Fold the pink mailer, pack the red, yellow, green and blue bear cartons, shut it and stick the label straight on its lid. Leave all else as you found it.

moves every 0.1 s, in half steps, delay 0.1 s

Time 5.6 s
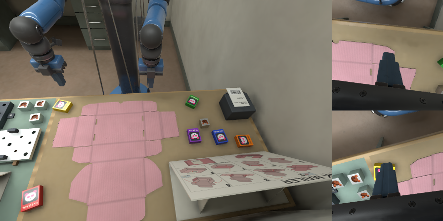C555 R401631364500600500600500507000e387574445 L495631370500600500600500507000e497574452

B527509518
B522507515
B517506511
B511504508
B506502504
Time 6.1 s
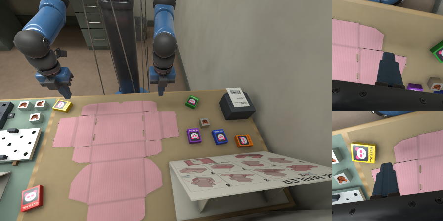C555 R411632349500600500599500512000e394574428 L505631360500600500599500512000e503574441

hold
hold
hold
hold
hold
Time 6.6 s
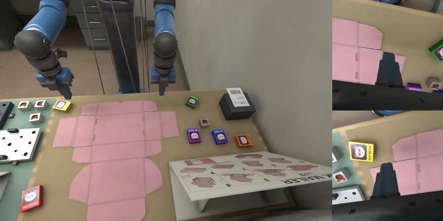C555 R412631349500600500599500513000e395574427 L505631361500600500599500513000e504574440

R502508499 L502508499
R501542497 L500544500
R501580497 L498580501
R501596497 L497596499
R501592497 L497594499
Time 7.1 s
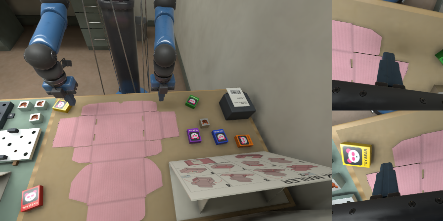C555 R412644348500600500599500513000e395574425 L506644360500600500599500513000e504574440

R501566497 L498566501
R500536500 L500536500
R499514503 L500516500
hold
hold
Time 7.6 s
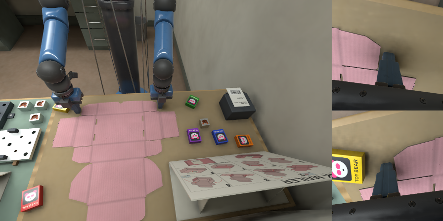C555 R412656348500600499599500513000e395575422 L505656360500600500599500513000e504574437

R504504502 L497506499
R508504502 L493504500
R511502503 L490504499
L487502498
R505502501 L490498499
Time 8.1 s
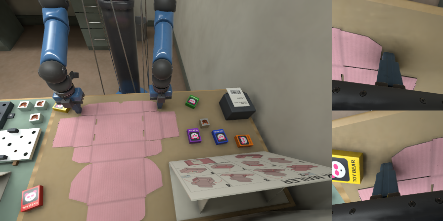C555 R413656348499600500599501513000e395575422 L504656360501600500599499513000e504575437

L495492499
L497482499
L495476499
L490468499
L485462498
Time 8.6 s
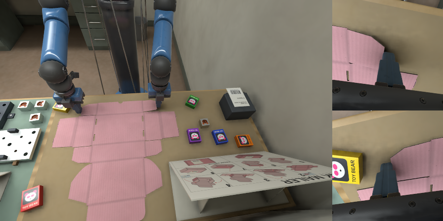C555 R413656348499600500599501513000e395575422 L503652360501600500599499513000e504575438

L475460496
L466460494
L456466493
L451474492
L445484491
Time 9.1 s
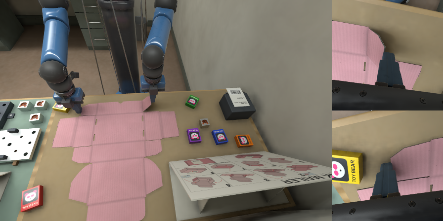C555 R413656348499600500599501513000e395575422 L495641359501600500599499513000e505574438

L441496491
L441510491
L444526492
L454546493
L464552494
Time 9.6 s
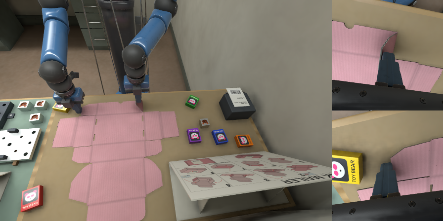C555 R413656348500600500599500513000e395575422 L479643357501600500599499513000e505575432

L479548496
L493538500
R504502500 L498528501
R505502501 L500518500
R505496501 L502510499
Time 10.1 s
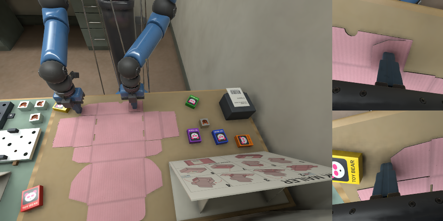C555 R413656348500600500599500513000e395575422 L475653356500600500599500513000e504575428

R505490501
R507484500
R507478500
R513468502
R520462502
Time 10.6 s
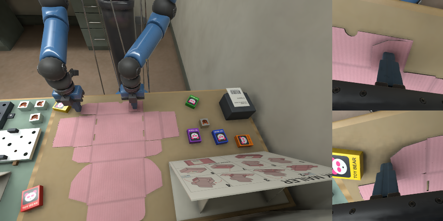C555 R414652348499600500599501513000e395575423 L475654356500600500599500513000e504575428

R528460504
R535462505 L500506500
R545468506
R552474506
R557484506
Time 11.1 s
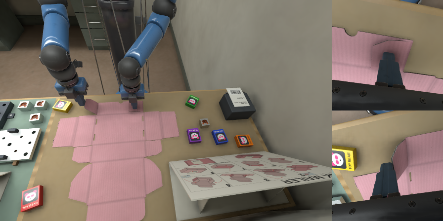C555 R423642349499600500599501513000e394575423 L475654356500600500599500513000e504575428

R558490507
R556504508
R555518507
R547536505
R537550504
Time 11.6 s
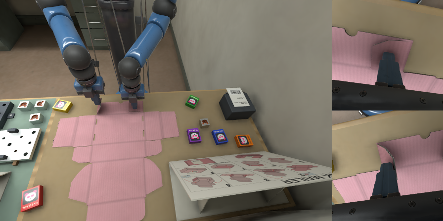C555 R438643351500600500599501513000e395575419 L475654356500600500599500513000e504575428

R522548501
R507540500
R500528500
R496512498 L503500498
R485470486 L519468493
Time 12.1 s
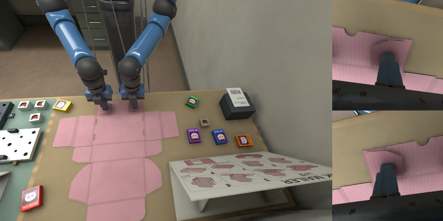C555 R442653352500600500599500513000e397575415 L475654356500600500599500513000e504575428

R469434472 L540434481
R462432448 L552432458
R460450426 L559450439
R462470409 L562472424
R465490402 L562490416
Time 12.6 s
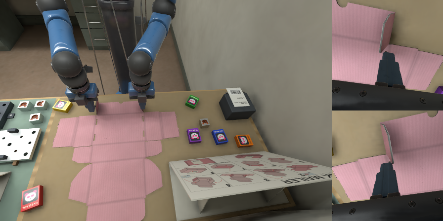C555 R433640339501600500599500513000e399575412 L488640346500600500599500513000e503575425

R467506401 L560504413
R468514403 L557514415
R469518405 L556518418
R469520405 L556520418
R469522405 L555522416
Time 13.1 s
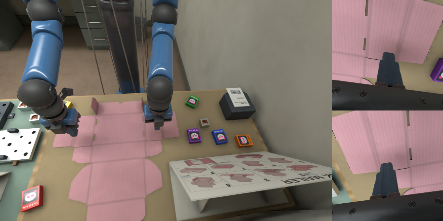C555 R424643311500600501599500513000e404571390 L504643322500600500599500513000e504571403

R472520410 L552520423
R483512445 L532512453
hold
R500498504498498501500
R500496507
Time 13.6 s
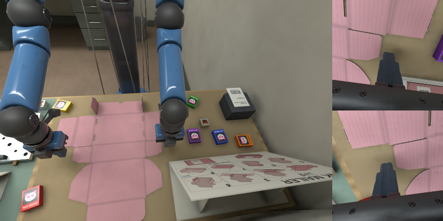C555 R419647296500600501599500513000e405563371 L513647308500600501599500513000e507564385

L499498503
hold
hold
R501502497
L499500498
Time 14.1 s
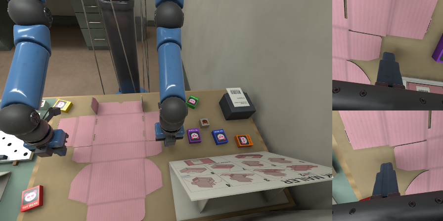C555 R419646296500600500599500514000e405563371 L513646309500600500599500513000e507564385

L499500498
hold
hold
hold
hold
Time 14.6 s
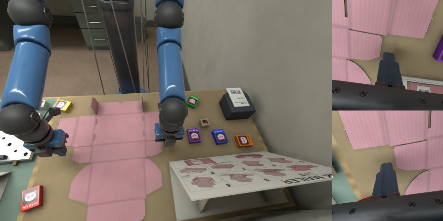C555 R419646296500600500599500514000e405563371 L512647308500600500599500513000e507564384

R502524499 L500524500
R503546501 L500546500
R502546503 L500544500
R501534502 L499532498
R505518501 L496518500
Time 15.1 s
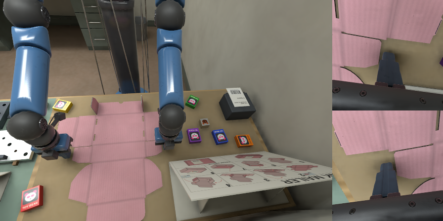C555 R419655297500600500599500514000e406561368 L513655308500600500599500513000e507561380

R508504502 L493504500
R508502502 L490504499
R507502500 L487504498
L490500499
R502502499 L493494500
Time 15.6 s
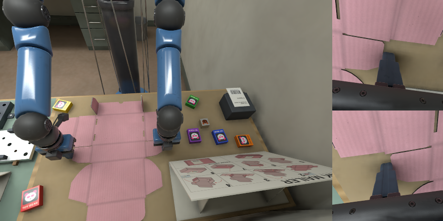C555 R421656297499600500599501514000e407560366 L511656308500600500599500513000e507560379

L496484500
L493476500
L487468498
L482462497
L472460496
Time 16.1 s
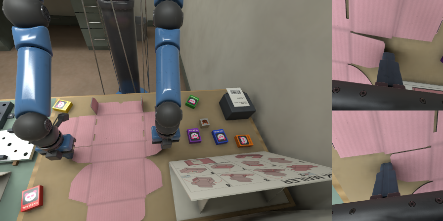C555 R421656297499600500599501514000e407560366 L510650308501600500599499513000e506562382

L464462494
L455468494
L449476493
L445486493501500502500
L439498492
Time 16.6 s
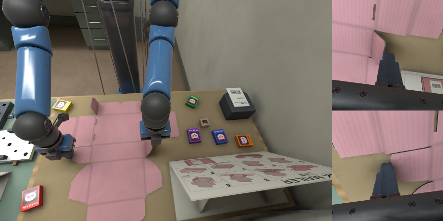C555 R421656297499600500599501514000e407560366 L499640307501600500599499513000e503564384

L439514492
L445528493
L455546494
L464550494
L477548497
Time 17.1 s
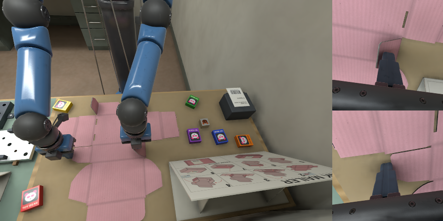C555 R421656297500600500599500514000e407560366 L485646305500600500599500513000e497560379

L492540498
R503502498 L499528498
R504500500 L500518500
R504496500 L500510500
R504490500
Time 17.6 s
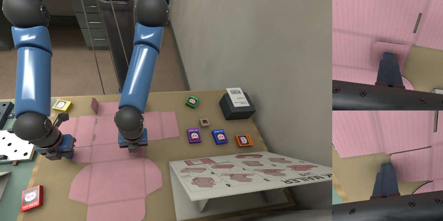C555 R421656297499600500599501514000e407560366 L482654304500600500599500513000e494555372

R506486499
R507480500
R513470502
R520462502
R527462502
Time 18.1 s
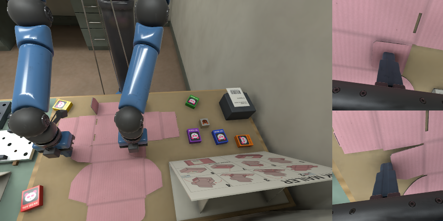C555 R422649297499600500599501514000e407562369 L482654304500600500599500513000e494555372

R535464505
R544468504
R550476505
R557486506
R559494505
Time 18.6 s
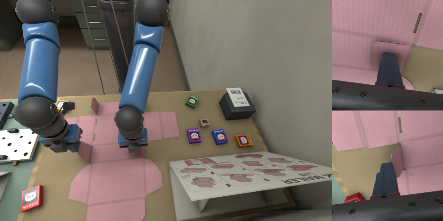C555 R433640299499600500599501514000e410564373 L482654304500600500599500513000e494555372

R557506506
R555518507
R549538504
R539552503
R522548501
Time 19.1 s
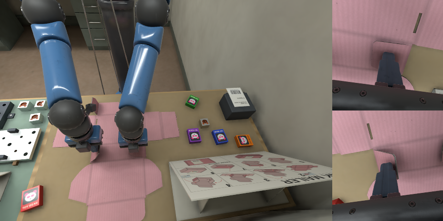C555 R447646300499600500599501514000e417560370 L482654304500600500599500513000e494555372

R506540499
R501530497
R499516498 L503506501
R491490501 L509488507
R481464507501500497500 L517466513500500500500
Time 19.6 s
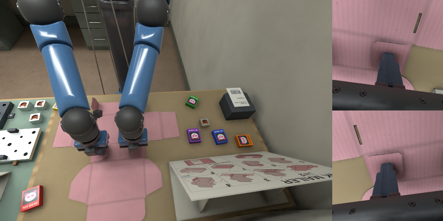C555 R449653301500600500599500514000e421555364 L483653304500600500599500513000e494555372

R474450511 L522452517499500503500
R468450524 L526448531
R454452548501500497500 L533452559499500503500
R437462566501502497540 L544462581499500503540
R425480570501502497540 L554480587499500503540
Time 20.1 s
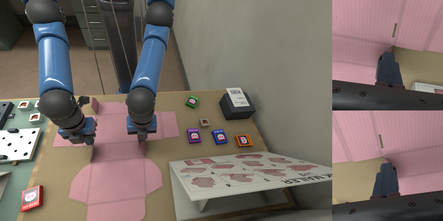C555 R439641308502600500599498513000e411566379 L490641314497600499599503513000e499566390

R417498561501500497540 L564496580500500504540
R408516541502500496540 L577514566502500503540
R401526526502500496540 L587526553501500502540
R400532520501500497540 L590532546499500503540
R419526516499500498540 L575526537499500503534
